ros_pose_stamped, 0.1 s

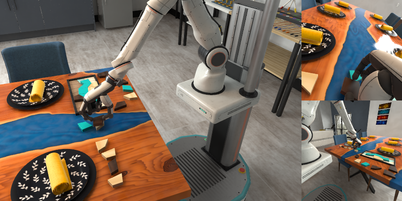R 619 -138 47, 11 23 -97, 90 -44 0, 23, tips 24 36 155, 24 98 157, 9 62 91, -14 59 81, -31 59 73. Base. Camera 897 762 798, -44 -69 -57, -84 54 0
pose: {position: {x: 0.6186, y: -0.1382, z: 0.0467}, orientation: {x: -0.843, y: -0.522, z: -0.111, w: 0.071}}
gripper: {position: 0.0228}
thumb: {thumb_x: 0.0238, thumb_y: 0.0356, thumb_z: 0.1548}
index: {index_x: 0.0236, index_y: 0.0977, index_z: 0.1568}
middle: {middle_x: 0.0091, middle_y: 0.0618, middle_z: 0.0910}
ring: {ring_x: -0.0140, ring_y: 0.0587, ring_z: 0.0808}
little: {little_x: -0.0307, little_y: 0.0587, little_z: 0.0733}
base: {forward: 0.0000, left: 0.0000, turn_left: 0.000}

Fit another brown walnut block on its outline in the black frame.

pose: {position: {x: 0.6149, y: -0.2007, z: 0.0483}, orientation: {x: -0.883, y: -0.451, z: -0.112, w: 0.067}}
gripper: {position: 0.0079}
thumb: {thumb_x: 0.0241, thumb_y: 0.0437, thumb_z: 0.1521}
index: {index_x: 0.0249, index_y: 0.0904, index_z: 0.1539}
middle: {middle_x: 0.0091, middle_y: 0.0628, middle_z: 0.0896}
ring: {ring_x: -0.0141, ring_y: 0.0601, ring_z: 0.0795}
little: {little_x: -0.0303, little_y: 0.0589, little_z: 0.0729}
base: {forward: 0.0000, left: 0.0001, turn_left: 0.000}
